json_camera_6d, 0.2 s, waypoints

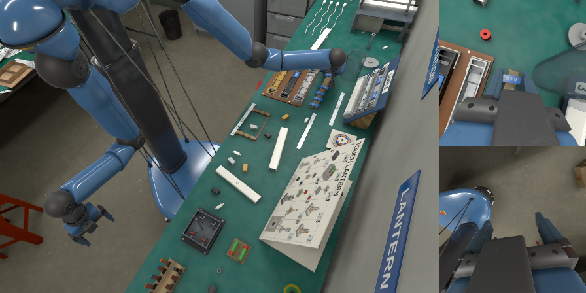R -420 288 882, 10 58 81, -62 67 -41, 94. L 527 -354 1212, 31 -4 95, 92 25 -29, 40. Base. Camera 908, -12 -54 -83
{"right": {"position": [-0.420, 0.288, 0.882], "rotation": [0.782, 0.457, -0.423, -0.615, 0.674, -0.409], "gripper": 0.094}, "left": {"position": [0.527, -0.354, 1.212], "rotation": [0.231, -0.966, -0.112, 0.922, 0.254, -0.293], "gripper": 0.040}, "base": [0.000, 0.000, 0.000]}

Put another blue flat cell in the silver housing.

{"right": {"position": [-0.420, 0.288, 0.882], "rotation": [0.782, 0.457, -0.423, -0.615, 0.674, -0.409], "gripper": 0.094}, "left": {"position": [0.523, -0.354, 1.207], "rotation": [0.231, -0.966, -0.112, 0.922, 0.254, -0.293], "gripper": 0.032}, "base": [0.000, 0.000, 0.000]}
